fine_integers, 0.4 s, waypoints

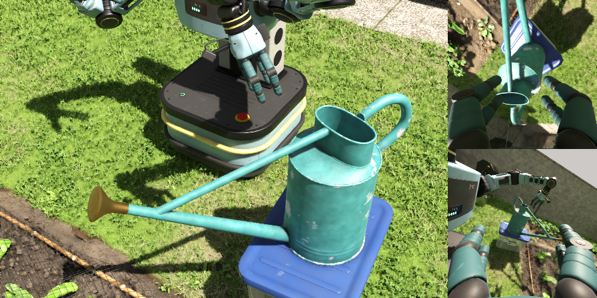R 338 -203 678, 5 100 -7, 90 -2 43, 112, tips 19 -66 131, 19 66 131, -19 66 131, -19 -66 131. L 487 401 669, -3 43 -90, -68 -67 -29, 64, tips 19 40 131, 19 -40 131, -19 -40 131, -19 40 131. Camera 1301 871 1310, -62 -44 -65, -56 83 -3
33779,-20303,67753,-10528,-15761,-15170,11170,1857,-6587,13115,1857,6570,13121,-1857,6570,13121,-1857,-6573,13120,48688,40144,66880,-25437,9951,2591,6448,1887,4032,13079,1857,-4036,13103,-1857,-4006,13127,-1857,4030,13146

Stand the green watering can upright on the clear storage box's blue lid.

done
